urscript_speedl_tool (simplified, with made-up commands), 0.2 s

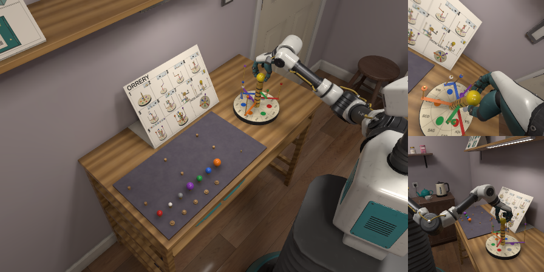R 257 904 1164, 0 100 0, -65 0 76, 33, tips 13 22 124, 24 70 125, 6 70 125, -10 40 59, -21 40 54. Base. Camera 1902, 0 75 67, 100 0 0

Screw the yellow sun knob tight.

speedl(in_tool([0.000, 0.000, 0.000, -0.01, 0.02, 1.93]), a=5)
rq_move(206)
set_thumb([-0.003, -0.010, 0.005])
set_index([0.001, 0.007, 0.001])
set_middle([0.000, 0.000, 0.000])
set_ring([0.000, 0.004, -0.007])
set_little([-0.001, 0.004, -0.005])
set_base([0.000, 0.000, 0.00])
